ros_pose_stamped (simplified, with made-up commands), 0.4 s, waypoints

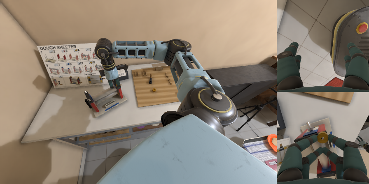R 470 -214 947, 0 0 -100, -91 41 0, 18, tips 18 -17 130, 19 17 131, -19 4 130, -19 -5 130. L 93 290 374, 0 0 -100, 0 -100 0, 112, tips 19 66 131, 19 -66 131, -19 -66 131, -19 66 131. Base. Head -44 52. Camera 106 -53 1356, 44 -43 -78, -70 -72 0
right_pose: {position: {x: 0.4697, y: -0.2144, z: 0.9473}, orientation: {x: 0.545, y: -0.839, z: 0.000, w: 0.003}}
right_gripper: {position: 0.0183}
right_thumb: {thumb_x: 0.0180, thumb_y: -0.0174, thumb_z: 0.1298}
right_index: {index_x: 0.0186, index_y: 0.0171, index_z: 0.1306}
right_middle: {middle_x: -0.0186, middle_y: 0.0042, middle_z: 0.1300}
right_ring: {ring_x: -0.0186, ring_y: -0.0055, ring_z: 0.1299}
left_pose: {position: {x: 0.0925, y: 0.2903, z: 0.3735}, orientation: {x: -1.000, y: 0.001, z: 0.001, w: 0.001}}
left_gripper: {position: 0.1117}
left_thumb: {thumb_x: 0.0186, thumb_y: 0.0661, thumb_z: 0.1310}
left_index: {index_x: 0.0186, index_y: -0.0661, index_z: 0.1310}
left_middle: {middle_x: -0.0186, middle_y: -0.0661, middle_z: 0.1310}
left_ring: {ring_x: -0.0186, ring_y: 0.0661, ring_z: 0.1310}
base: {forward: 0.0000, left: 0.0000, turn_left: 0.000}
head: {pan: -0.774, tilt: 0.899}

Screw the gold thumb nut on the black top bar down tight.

right_pose: {position: {x: 0.4775, y: -0.2210, z: 0.9487}, orientation: {x: 0.307, y: -0.952, z: 0.002, w: 0.003}}
right_gripper: {position: 0.0036}
right_thumb: {thumb_x: 0.0185, thumb_y: 0.0040, thumb_z: 0.1198}
right_index: {index_x: 0.0186, index_y: -0.0172, index_z: 0.1110}
right_middle: {middle_x: -0.0186, middle_y: -0.0264, middle_z: 0.1071}
right_ring: {ring_x: -0.0186, ring_y: 0.0252, ring_z: 0.1079}
left_pose: {position: {x: 0.0924, y: 0.2902, z: 0.3737}, orientation: {x: -1.000, y: 0.001, z: 0.001, w: 0.001}}
base: {forward: 0.0000, left: -0.0001, turn_left: 0.000}
